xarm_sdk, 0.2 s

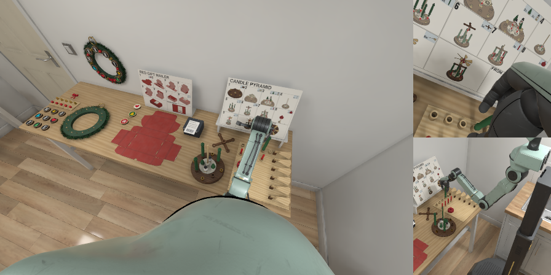R 702 -71 208, 0 1 -100, 96 -27 0, 22, tips 19 28 149, 20 85 150, 8 52 90, -13 48 79. Base. Camera 100 22 936, 57 18 -80, 30 -95 0
arm.set_servo_cartesian([702.0, -70.9, 208.2, -179.9, -0.4, 74.5])
arm.set_gripper_position(161)
arm.move_thumb(19.2, 27.6, 148.5)
arm.move_index(19.9, 84.7, 150.0)
arm.move_middle(8.1, 52.3, 89.6)
arm.move_ring(-13.1, 48.3, 79.2)
base.move(0.0, 0.0, 0.0)

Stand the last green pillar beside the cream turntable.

arm.set_servo_cartesian([730.0, -112.0, 206.4, -180.2, -0.3, 74.4])
arm.set_gripper_position(164)
arm.move_thumb(19.4, 27.7, 148.5)
arm.move_index(19.3, 84.3, 149.9)
arm.move_middle(8.0, 52.5, 89.4)
arm.move_ring(-13.2, 48.3, 78.7)
